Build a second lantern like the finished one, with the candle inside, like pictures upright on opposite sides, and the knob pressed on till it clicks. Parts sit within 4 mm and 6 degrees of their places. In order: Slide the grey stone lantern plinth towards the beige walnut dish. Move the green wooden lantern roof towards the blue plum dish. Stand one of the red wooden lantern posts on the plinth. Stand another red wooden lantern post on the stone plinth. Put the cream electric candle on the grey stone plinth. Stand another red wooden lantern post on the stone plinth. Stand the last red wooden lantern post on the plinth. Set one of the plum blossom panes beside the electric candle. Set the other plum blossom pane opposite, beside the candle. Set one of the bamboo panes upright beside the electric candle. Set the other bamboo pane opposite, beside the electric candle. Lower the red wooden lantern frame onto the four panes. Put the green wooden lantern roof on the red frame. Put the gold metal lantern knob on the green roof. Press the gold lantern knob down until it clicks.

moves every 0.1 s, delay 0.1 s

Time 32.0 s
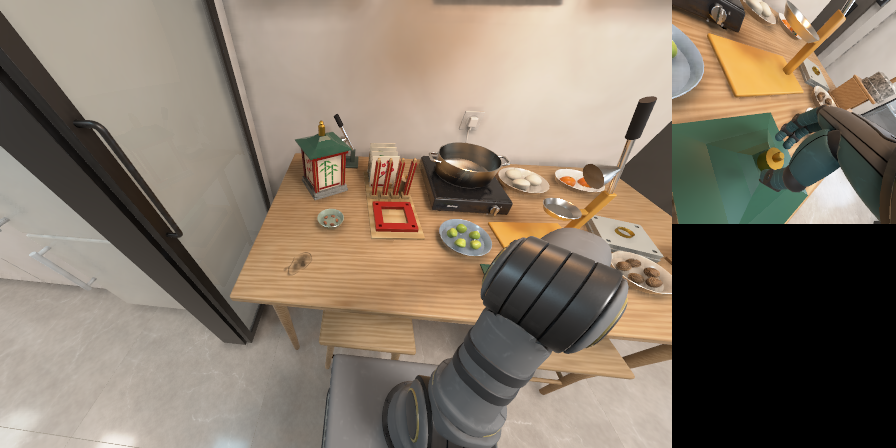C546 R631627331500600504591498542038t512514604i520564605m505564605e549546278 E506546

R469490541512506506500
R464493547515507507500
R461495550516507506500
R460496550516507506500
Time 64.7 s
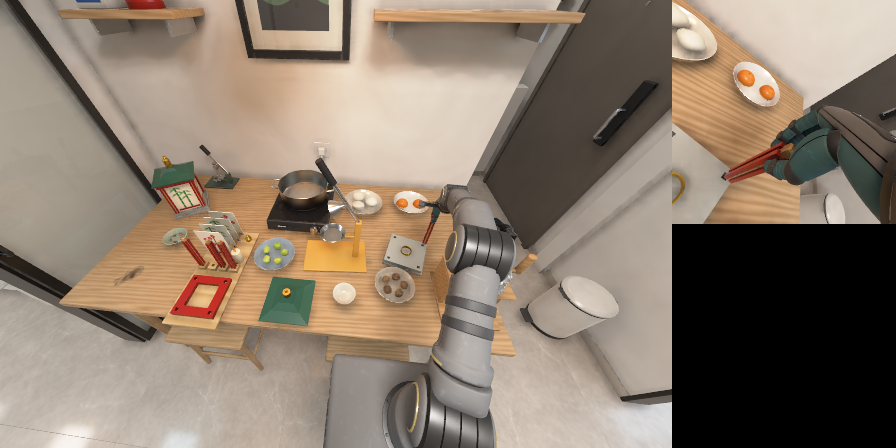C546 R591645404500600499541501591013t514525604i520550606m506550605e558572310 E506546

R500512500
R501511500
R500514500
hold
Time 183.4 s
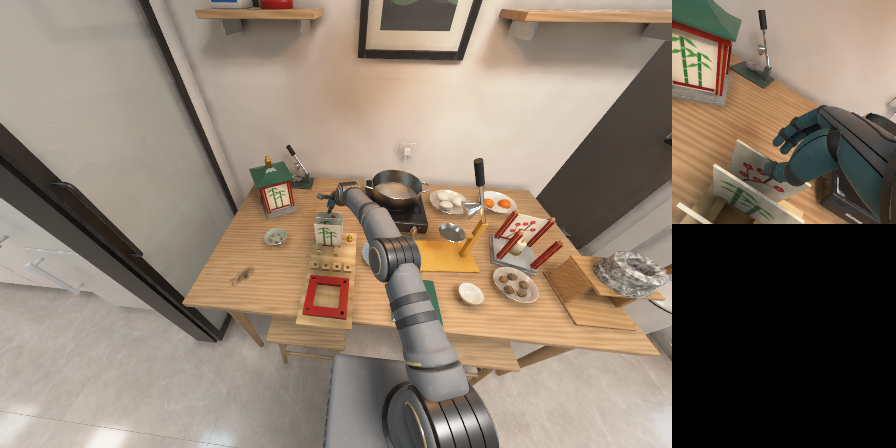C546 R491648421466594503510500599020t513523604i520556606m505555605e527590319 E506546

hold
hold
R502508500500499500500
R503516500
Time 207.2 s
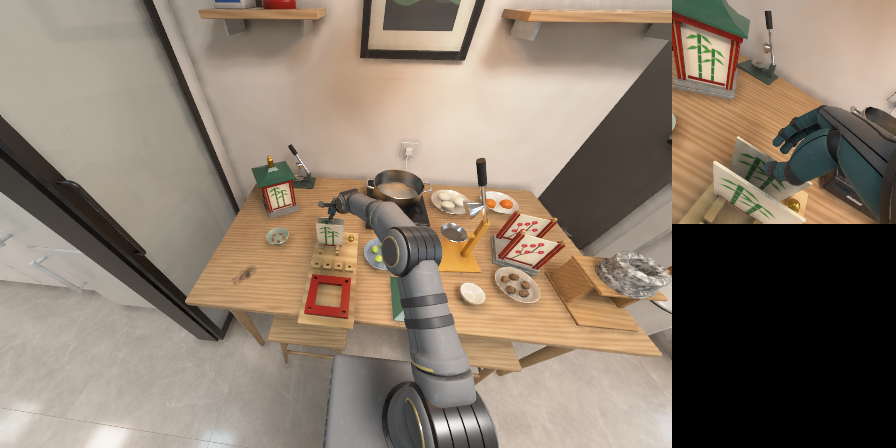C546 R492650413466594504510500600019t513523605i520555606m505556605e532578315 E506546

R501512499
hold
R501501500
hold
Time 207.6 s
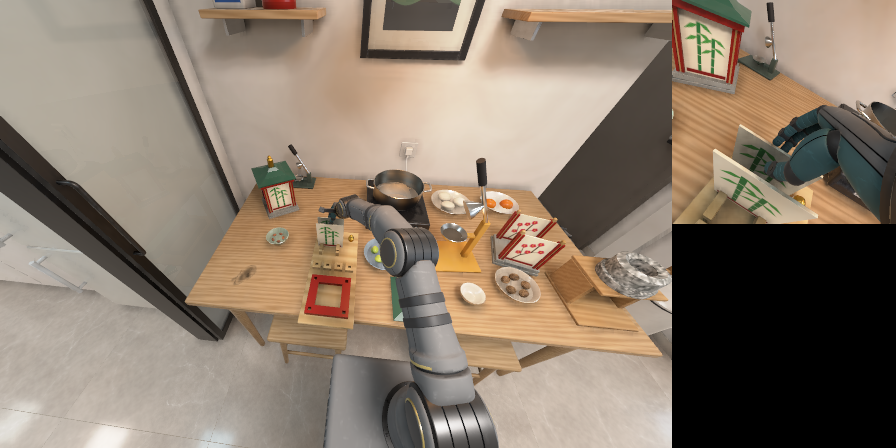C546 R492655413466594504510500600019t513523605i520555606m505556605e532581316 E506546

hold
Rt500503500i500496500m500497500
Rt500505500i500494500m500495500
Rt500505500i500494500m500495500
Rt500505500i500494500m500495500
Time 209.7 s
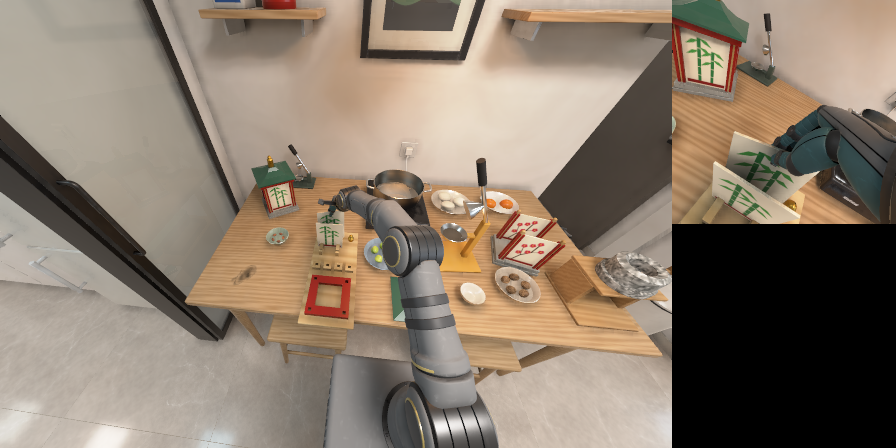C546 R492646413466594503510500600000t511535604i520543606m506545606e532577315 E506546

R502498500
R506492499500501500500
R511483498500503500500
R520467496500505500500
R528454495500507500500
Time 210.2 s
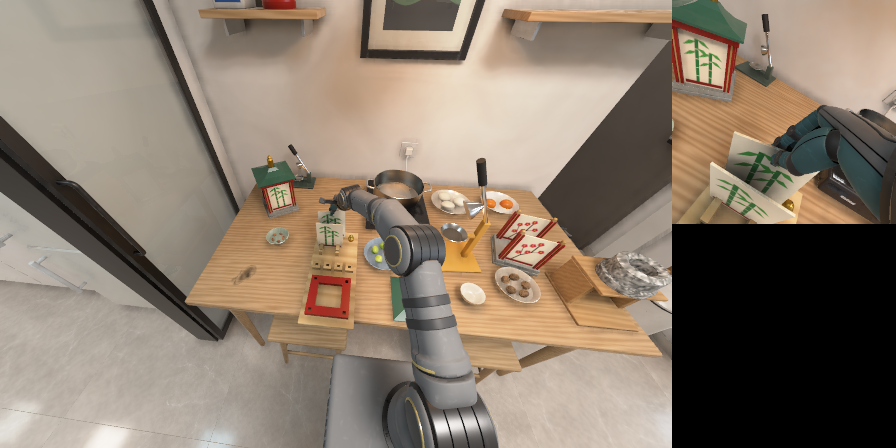C546 R494644412466594504511500599000t511535604i520542606m506545606e533575314 E506546

R534444494500509500500
R537442493500510500500
R537443488500512500500
R538445483500514500500t511541469m497477483
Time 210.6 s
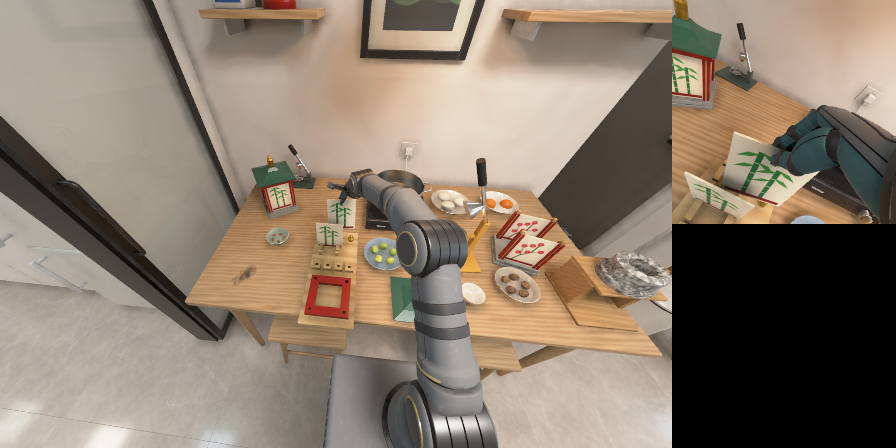C546 R504627411466594507521500598000t511535604i520542606m506545606e536565307 E506546

R538451472500516500500
R538458463501519500500
R535471451501521500500
R532482443500523500500
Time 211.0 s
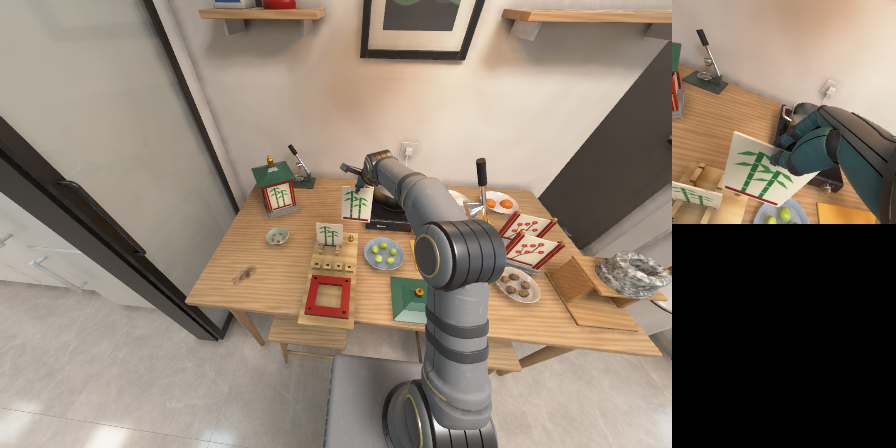C546 R517609403468594514539499592000t511535604i520543606m506545605e538554294 E506546

R528492437500524500500
R526497435500524499500
R525500435500524499500
R524500436500524499500
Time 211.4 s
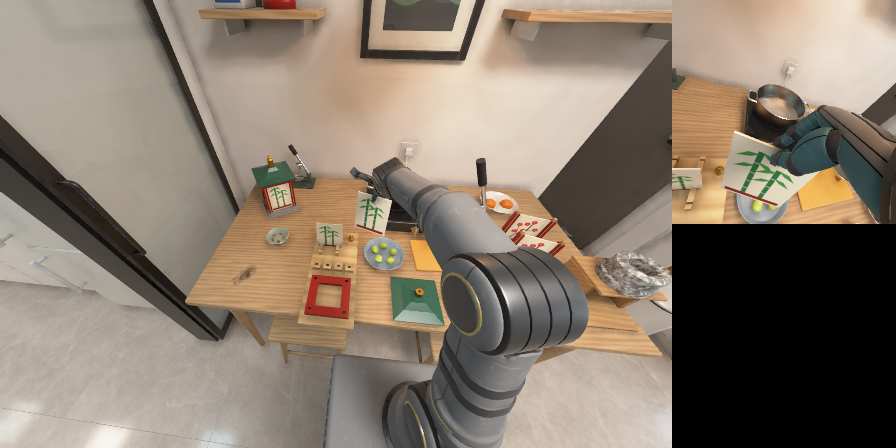C546 R528604382473593524563498577000t512535604i520543606m506545605e538544274 E506546

R522500440500523499500
R519500447500520499500
R515501460499515499500
R511501474499510500500e500502479
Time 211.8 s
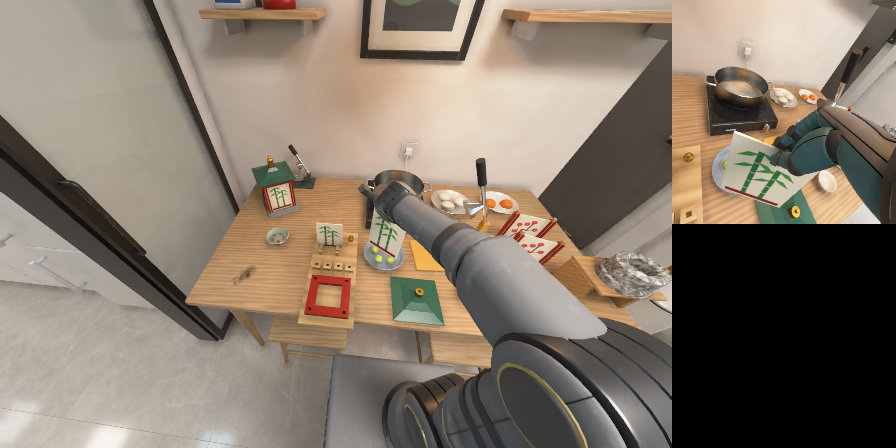C546 R536604361481593531582497557000t512535604i520543606m506545605e541542256 E506546

R505501487499505500500
R502500495
hold
hold
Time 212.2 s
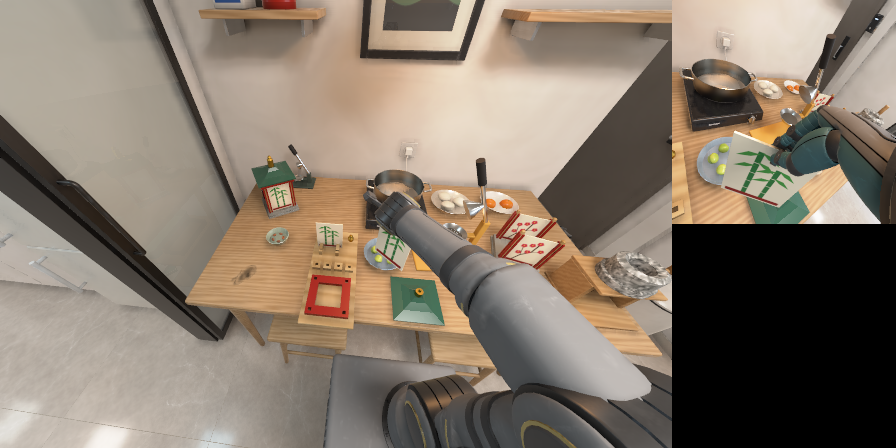C546 R539604354484593533587497550000t512535604i520543606m506545605e541543250 E506546

hold
hold
R501500501
hold
R501501502
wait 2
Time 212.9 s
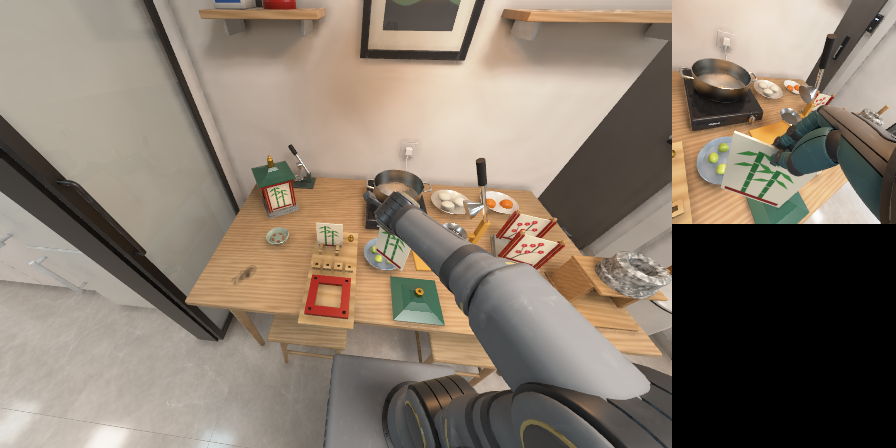C546 R539605354484593532587497550000t512535604i520543606m506545605e541543250 E506546

hold
hold
Rt512541469i492476485m497476482 B500498500
B501492500
R501499500 B502483500
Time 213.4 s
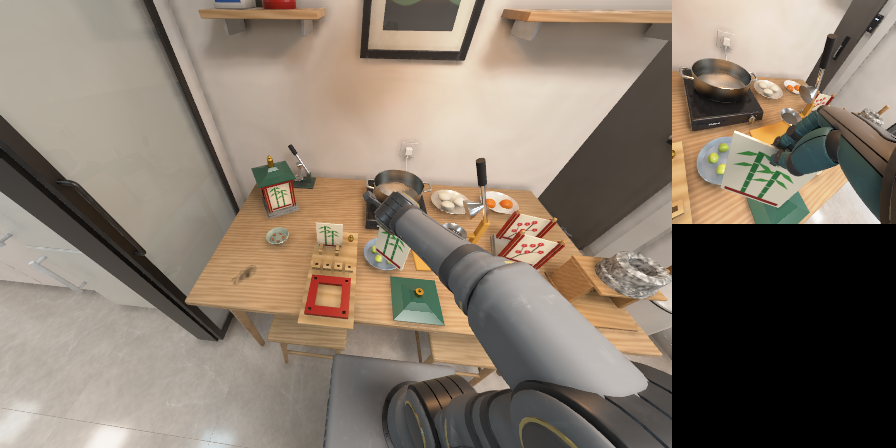C546 R539605354484593532587497550000t512535604i520542606m506545605e541543250 E506546

B503472500
B503463500
B504454500
B505447499
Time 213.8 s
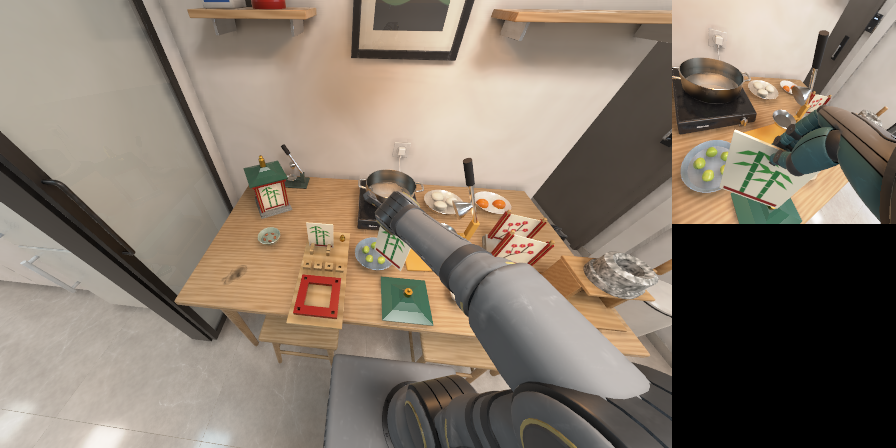C546 R539605354484593532587497550000t512535604i521543606m506545605e539543250 E506546

B506440499
B506435500
B506430500
B507427500
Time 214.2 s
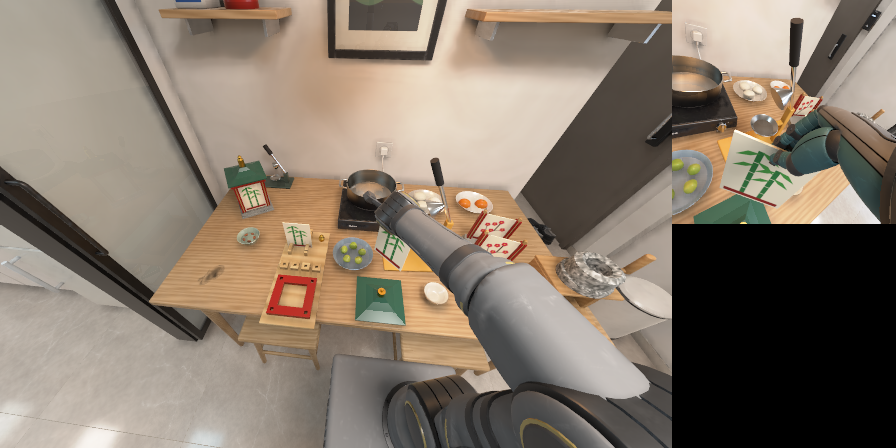C546 R539605354484593532587497550000t512535604i521543606m506545605e538543250 E506546

B507424499
B507424500
B507424500
B507427500
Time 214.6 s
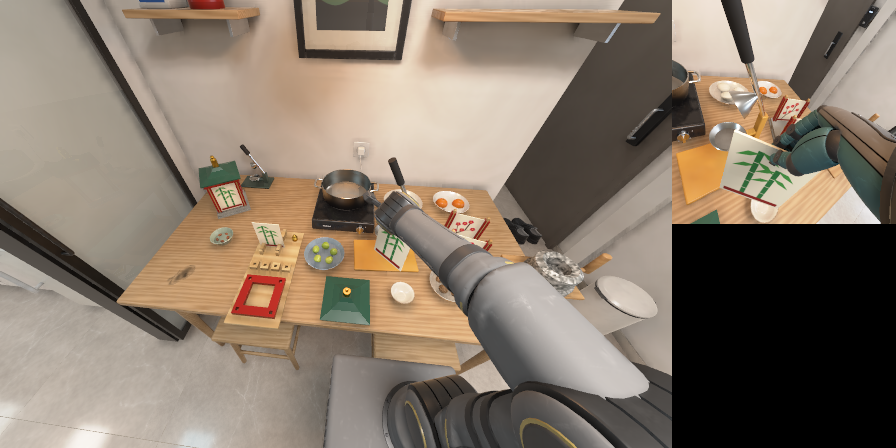C546 R539605354484593532587497550000t512535604i521543606m506545605e537543250 E506546

B507430499
B506435499
B505440500
B505447500
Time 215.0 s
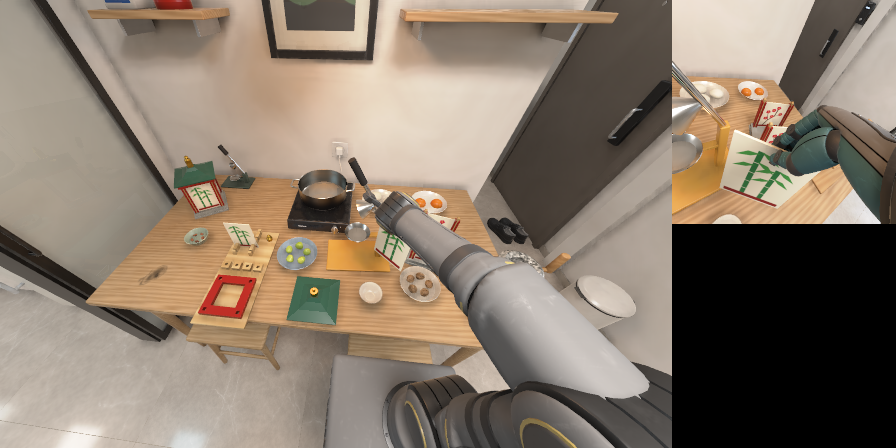C546 R539605354484593532587497550000t512535604i521543606m506545605e538543250 E506546

B504454500
B504463500
B502472500
B502482500
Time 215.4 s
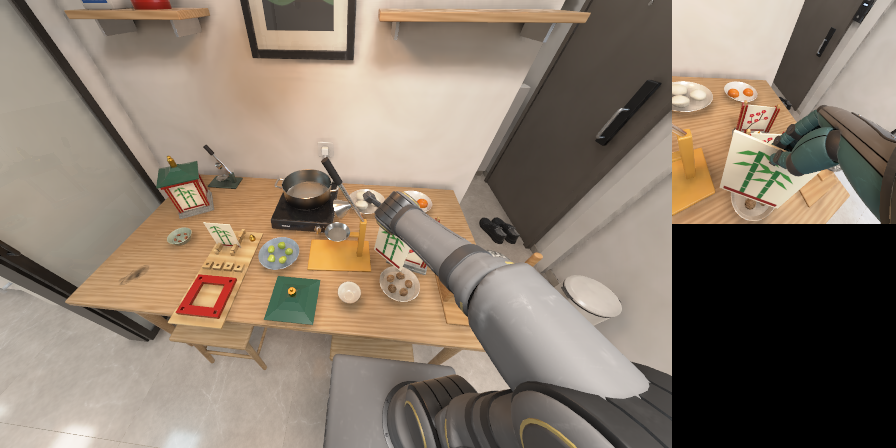C546 R538605354484593532587498550000t512535604i521543606m506545605e539543250 E506546

hold
hold
hold
hold
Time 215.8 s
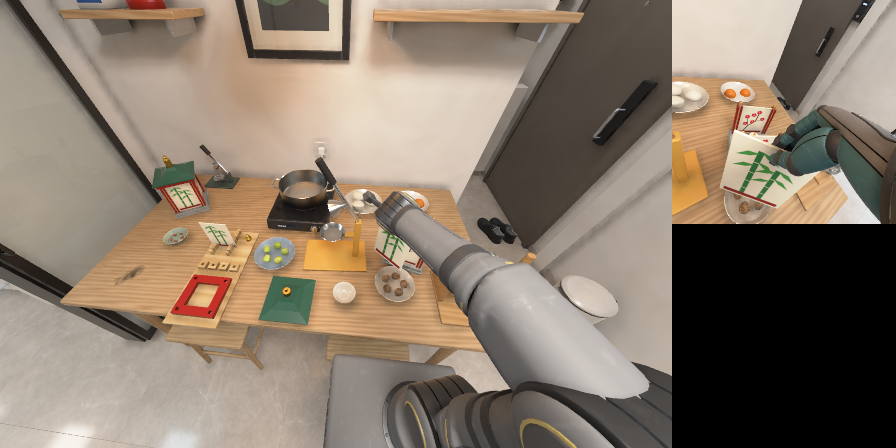C546 R539605354484593532587497550000t512535604i521543606m506545605e541543250 E506546

hold
R505500503500503500500
R509500507500506500500
R518500514500512500500
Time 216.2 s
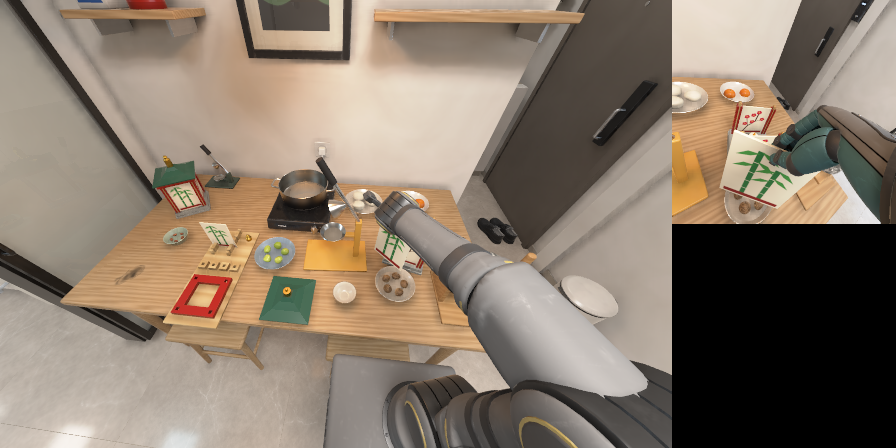C546 R539605355485593533588497548000t512535604i521543606m506545605e541543250 E506546

R525500520501516499500
R530500524501520499500
R532500526501522499500
R532500526501522499500
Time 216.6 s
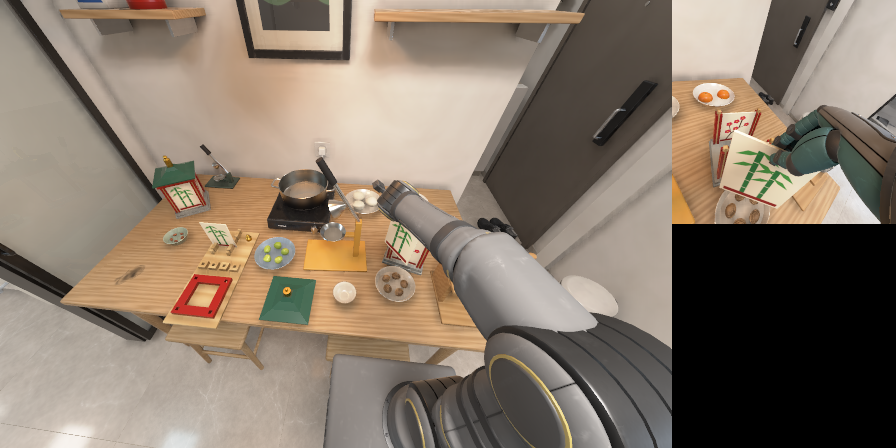C546 R548605362492593535595496530000t512535604i521543606m506545605e540542258 E506546

R533500526501522498500
R533500526501522498500
R533500526501523498500
R533500526501523499500
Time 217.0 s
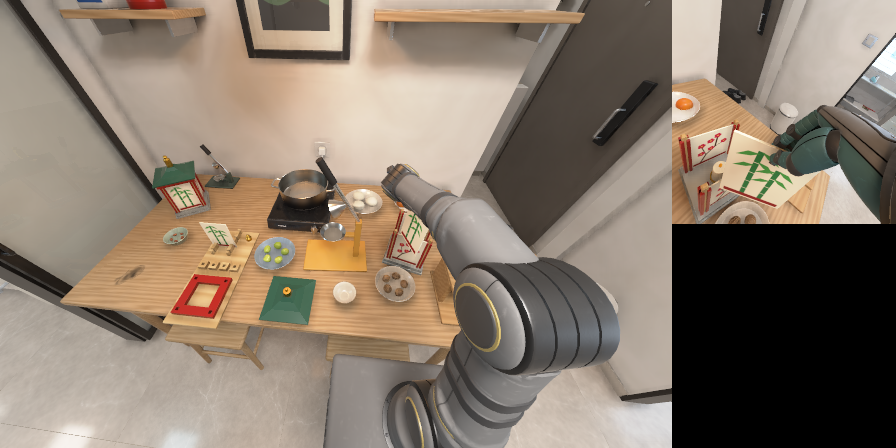C546 R560605371504593537600495503000t512535604i521543606m506545605e539544272 E506546

R532500526501522499500
R532500526500522499500
R532500527500522498500
R532500527500522498500
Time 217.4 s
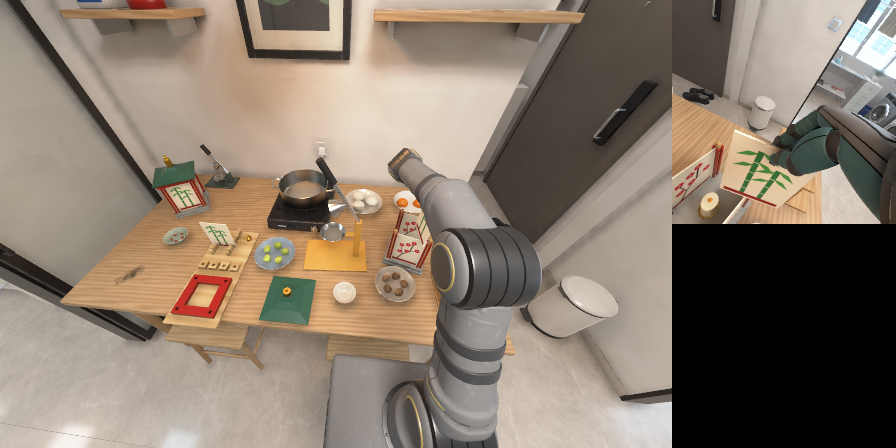C546 R571605380515593534597493476000t512535604i521543606m506545605e539550288 E506546

R532500526501521498500
R528500523501519498500t512541469m497476481
R523501518501515499500
R515504512500510499500
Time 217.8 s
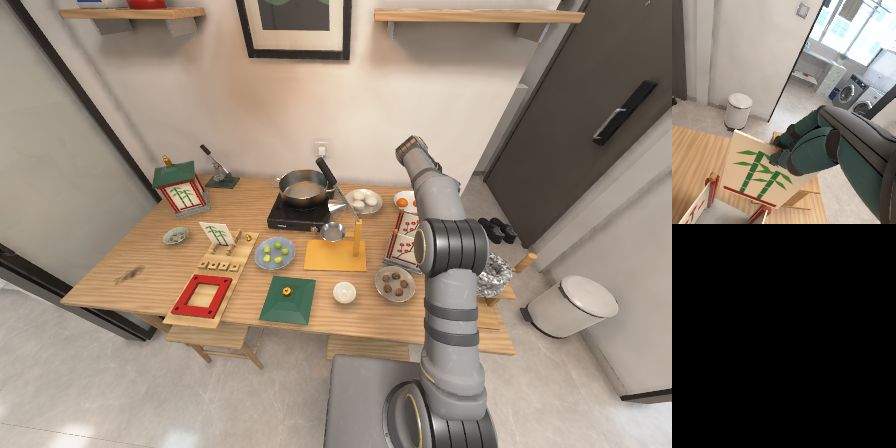C546 R582605388525592529587492452000t513535604i521543606m506545605e541563305 E506546

R508507506
R504506503500502499500
hold
R501500500
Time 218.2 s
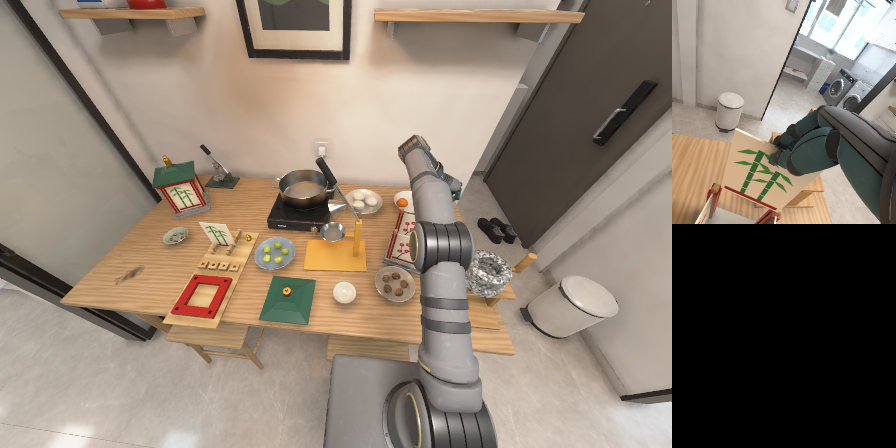C546 R585607391527592527584491447000t513535604i521543606m505544605e542571311 E506546

hold
hold
R500499499501499500500
R500500499501497500500
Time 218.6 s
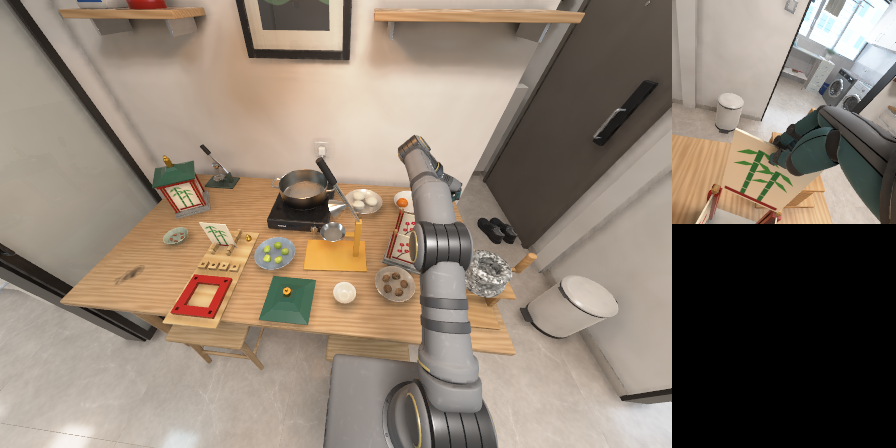C546 R585607391528592527584491447000t513535604i521543606m505544605e542571312 E506546

R500500499501496499500
R500501499501495499500
R500502499501496499500
R500504499
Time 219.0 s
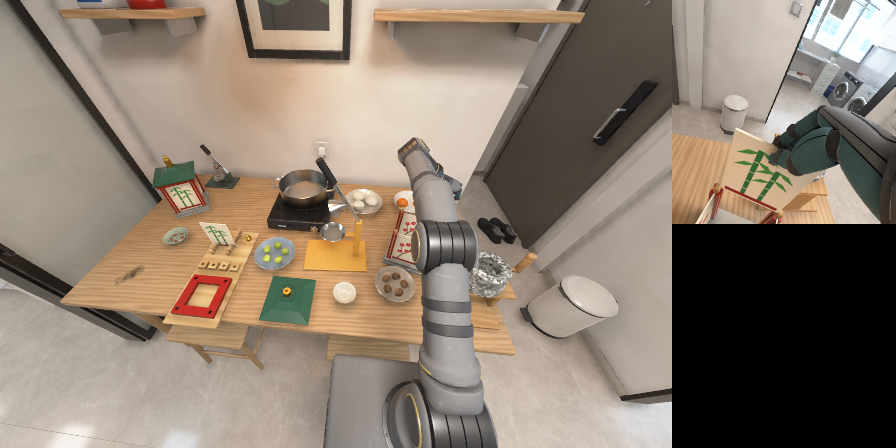C546 R585608390527592530586491450000t513535604i521543606m505544605e542568309 E506546

R500506499
R501508500
hold
hold
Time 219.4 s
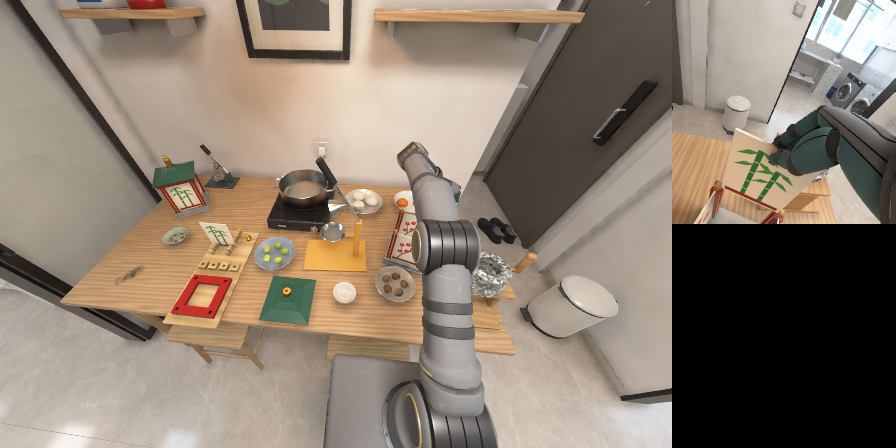C546 R585610390527591530587491452000t513535604i521543606m505544605e541567308 E506546

hold
R500500499
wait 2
R501502500500499499500
R501504500499499499500
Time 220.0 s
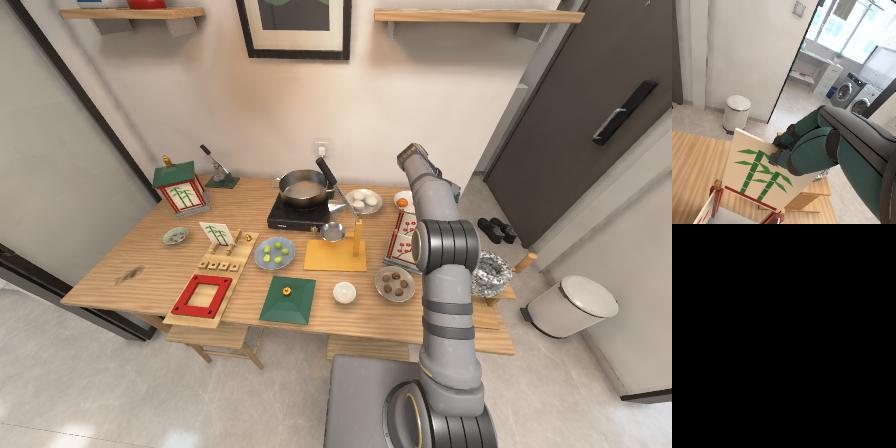C546 R585610390527591530587490452000t513535604i521543606m505544605e541567308 E506546

R501507500
R500508500
hold
R500503500
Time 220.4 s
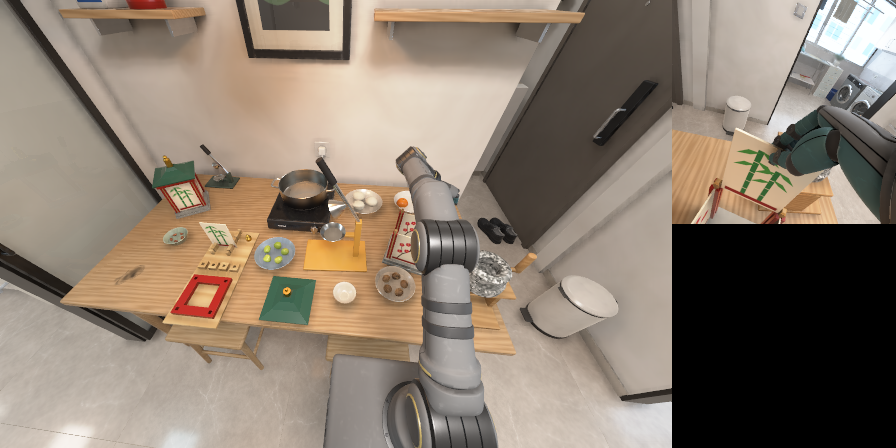C546 R585613390528591530587489452000t513535604i521543606m505544605e541567309 E506546

hold
R501500500
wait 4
R500499499
hold
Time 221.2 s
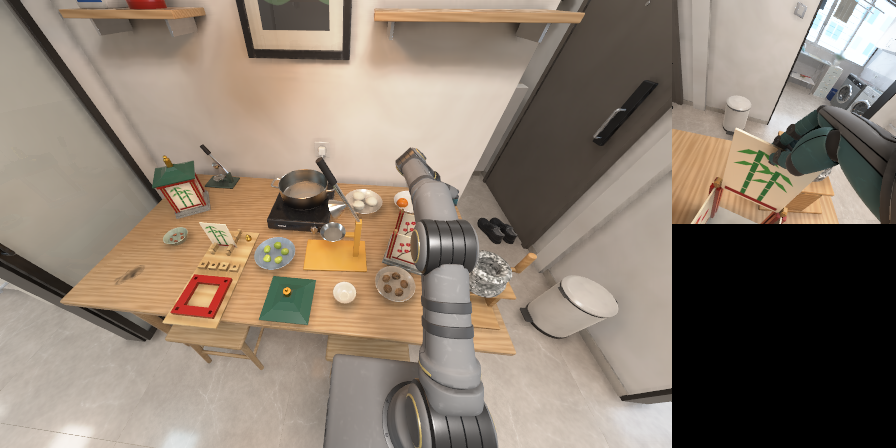C546 R585613390527591530587489452000t513535604i521543606m505544605e541567309 E506546

hold
hold
R501507500
R501515500
R501527500
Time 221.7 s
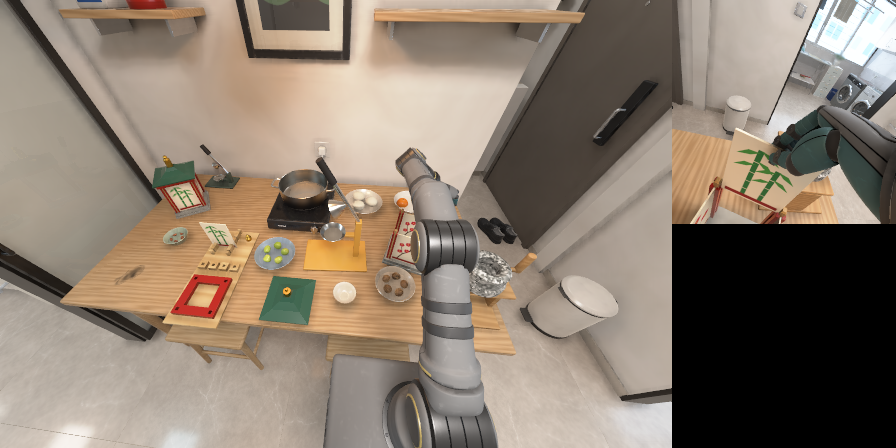C546 R585614390527591530587489452000t513535604i521543606m505544605e541567309 E506546

R501535500
R501542500501500500500
R501545500
R500546500
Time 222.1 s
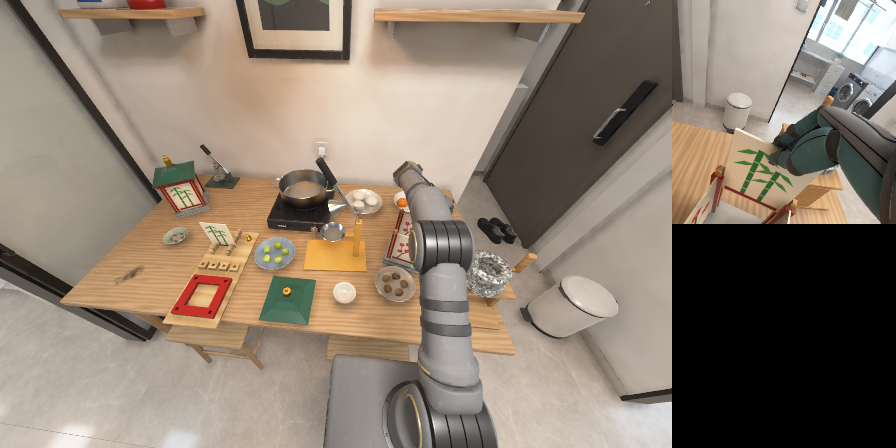C546 R585625390528591530587489452000t513535604i521543606m505544605e541569310 E506546

R500546500
R500543500
R500537500
R500527500
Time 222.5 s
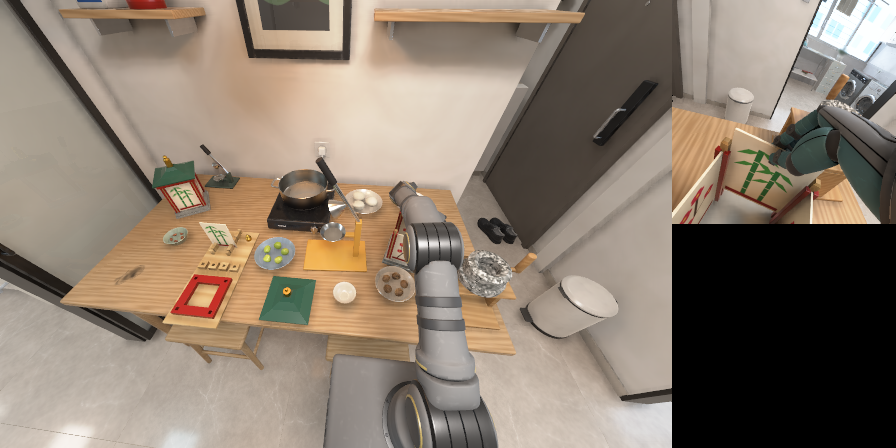C546 R585641390528591530587489452000t513535604i521543606m505544605e540574314 E506546

R500518500
R501509500
hold
hold
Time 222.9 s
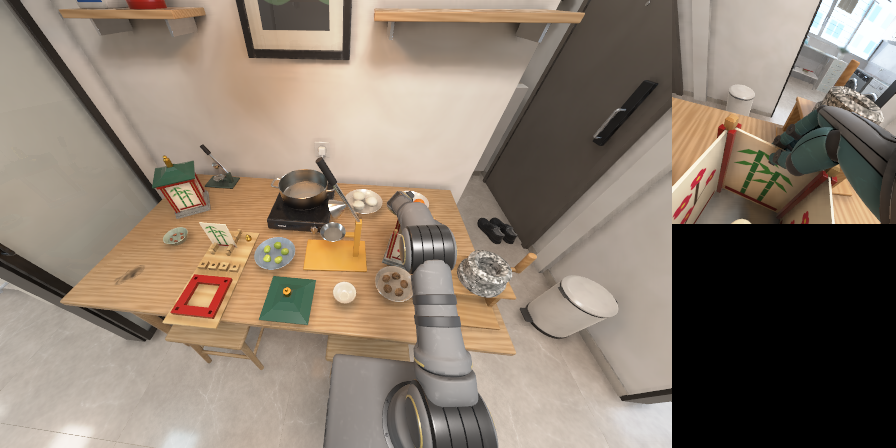C546 R585649390528591531587490452000t513535604i521543606m505544605e540578316 E506546

Rt510541469i491475485m497477483
hold
Rt508533480i493480490m498482488
Rt503512495i498493497m499493496
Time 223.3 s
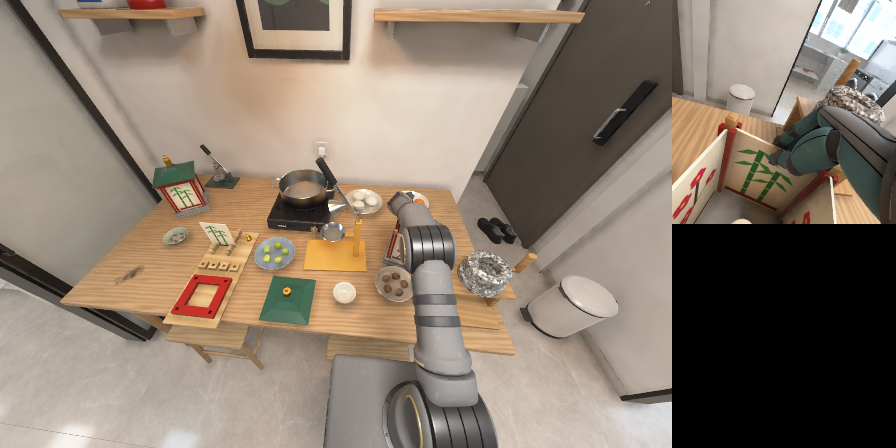C546 R585650390528591531587490452000t513535604i521543606m506544605e540578316 E506546

Rt500499500i500501500m500501500
Rt500499500
Rt500499500i499502500m500501500
Rt501498499i499502499m500502499
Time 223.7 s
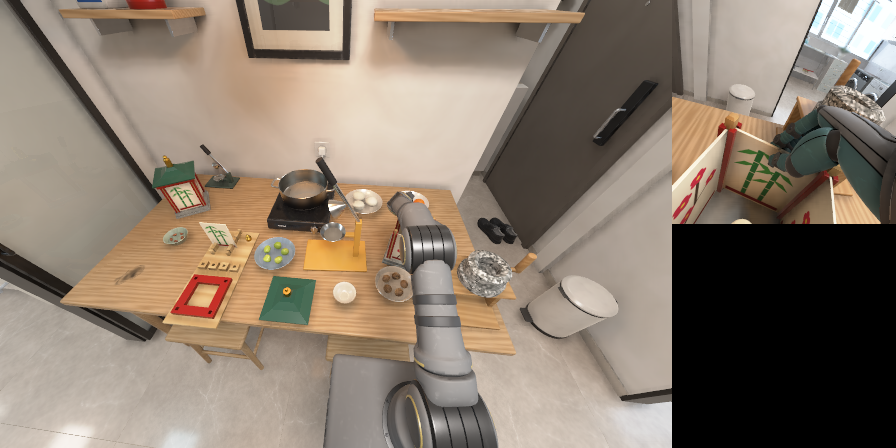C546 R585650390528591531587490452000t513533604i521545606m506546605e540578316 E506546

Rt501495500i500507500m500505500
Rt500488500i500512500m500511500
Rt500485500i500515499m500515500
Rt500485500i499514499m500515500
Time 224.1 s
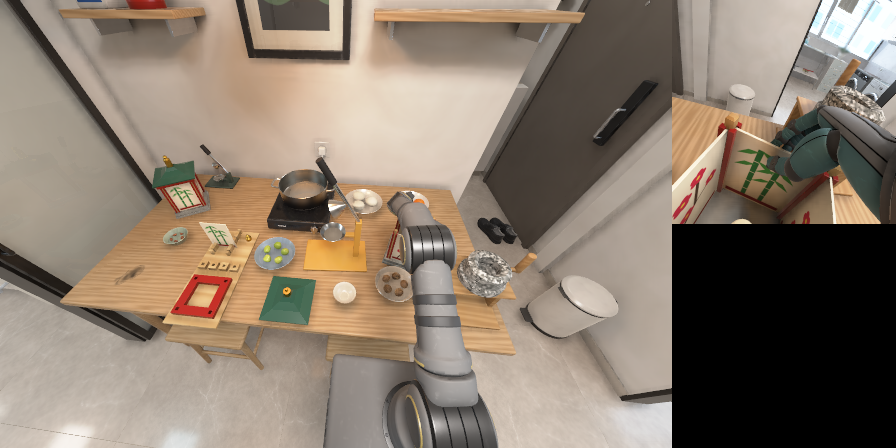C546 R585649390528591531587490452011t513527604i521551606m506551605e540578316 E506546

Rm500509500
Rt500495500
hold
hold
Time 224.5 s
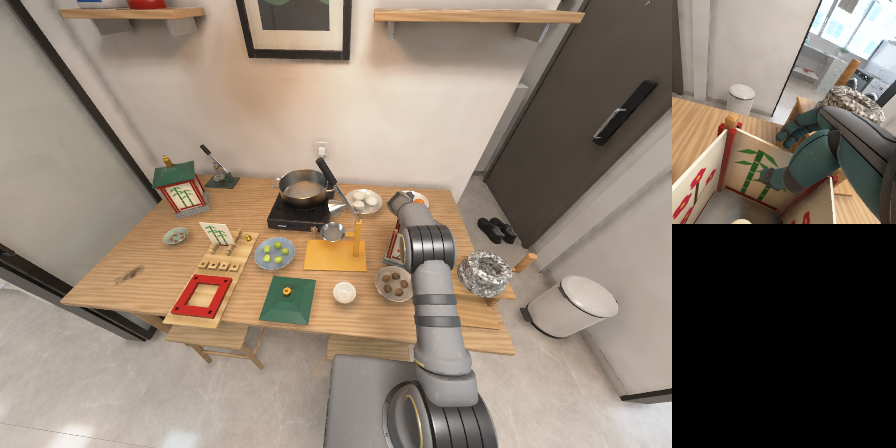C546 R585649390528591531587490452039t513513604i520565605m506565605e540578316 E506546

hold
R500499500
R500498500
R500496500
R500492499
R500480499500499500500
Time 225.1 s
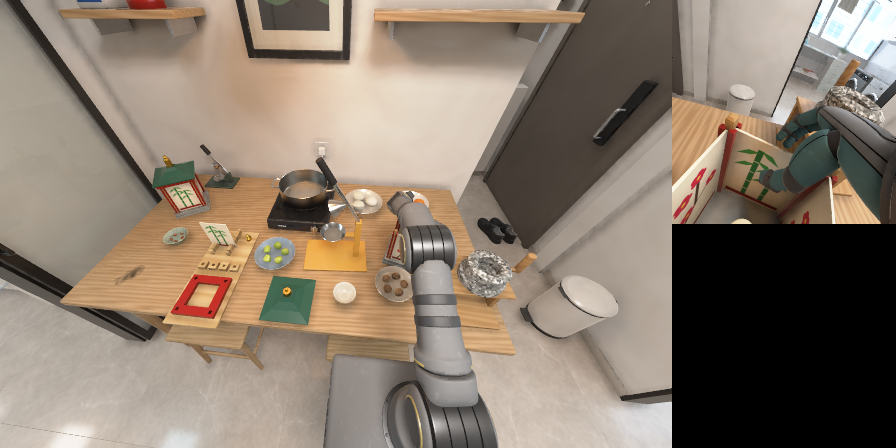C546 R585649390528591531587490452040t513513604i520565605m506565605e540577315 E506546

R497467497499498500500e503481489
R489459493499493501500
R480458488497487502500
R471460485497481503500
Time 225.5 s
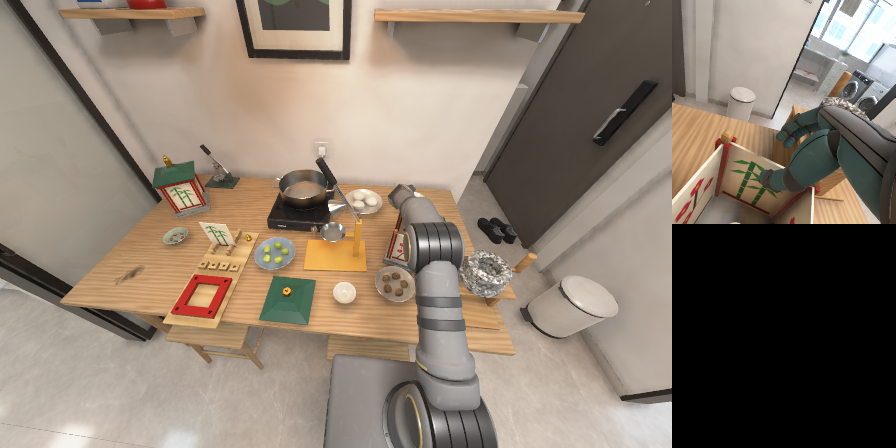C546 R583640389527591531589489455040t513513604i520565605m506565605e540572312 E506546

R466461483496478503500
R464462482496477502500
R463463481495477502500
R463463481495477502500
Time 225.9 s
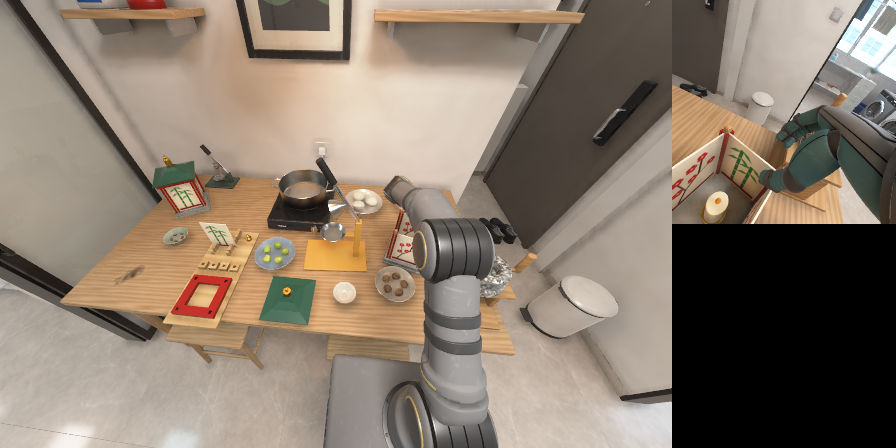C546 R572626384516593532597491479040t513513604i520565605m506565605e538557299 E506546

R463463481495478502500
R464463482495477501500
R463463482494477501500
R464463482494477501500
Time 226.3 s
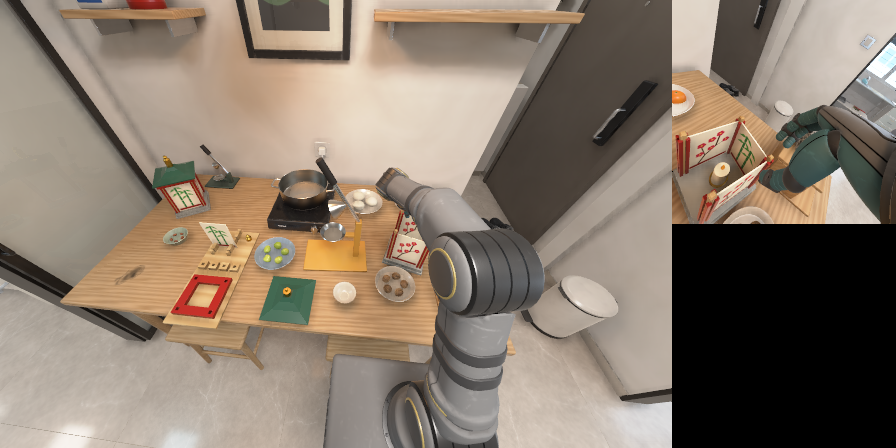C546 R558613377505595530599492507040t513513604i520565605m506565605e538548284 E506546

R464463482495478500500
R467466484495479500500
R470470486496481500500
R478478490496486500500
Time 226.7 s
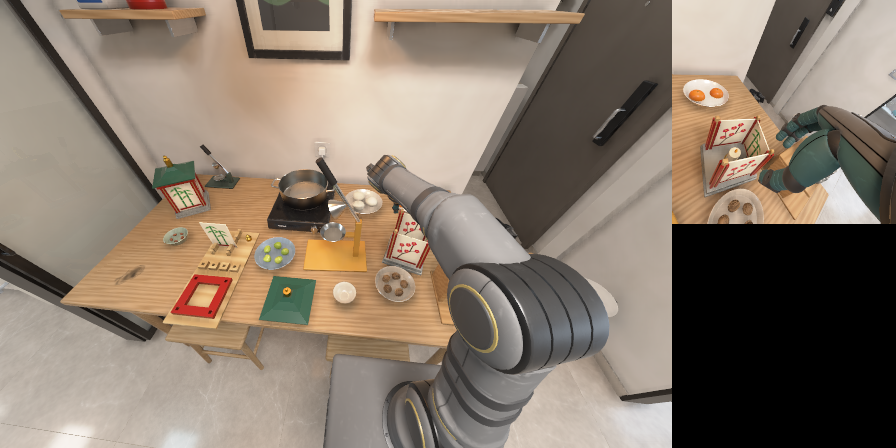C546 R545600371498597525594493534040t513513604i520565605m506565605e538544272 E506546

R486485493498491500500
R493492497
hold
hold
